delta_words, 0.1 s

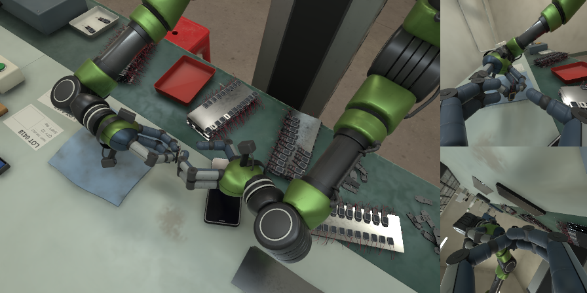R -45 531 314, 91 34 -22, -2 58 82, 0, tips 0 -11 130, 12 -1 127, -12 11 133. L -17 500 312, -85 12 51, 52 31 79, 36, tips 0 27 130, 12 -26 131, -12 -26 131. Camera 621, 7 84 54, 100 -9 0

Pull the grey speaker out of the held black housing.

R right 0t500510494i500500499m500484489 L left 4 down 1 cw 4 tipright 1 close 1t500500500i500500500m500500500
